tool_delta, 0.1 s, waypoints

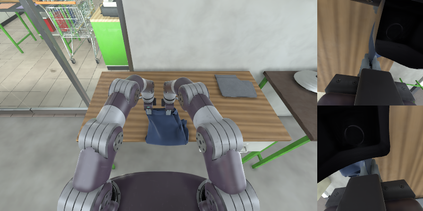R 62 748 534, 0 100 -1, -1 1 100, 10. L -60 744 537, 0 100 -1, 1 -1 -100, 11. Base. Head 0 52. Camera 1059, 0 79 62, 100 0 0

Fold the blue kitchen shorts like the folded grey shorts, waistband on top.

R500517537491500500496 L499482538508500499496 B500500500 E497500
